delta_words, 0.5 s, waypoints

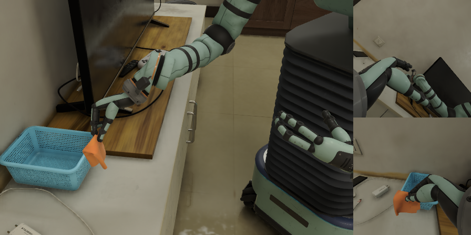R -170 474 618, -21 73 -65, -95 0 30, 0, tips 13 37 105, 13 48 106, 5 38 52. L 227 335 498, -31 -17 93, 93 16 34, 81, tips 13 10 103, 18 -89 104, 3 -89 105. Camera 614, 1 56 83, 100 -1 0

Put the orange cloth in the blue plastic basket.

R left 69 up 37 away 30 tipaway 10 tipright 3t502522491i504479491m500500500 L right 0
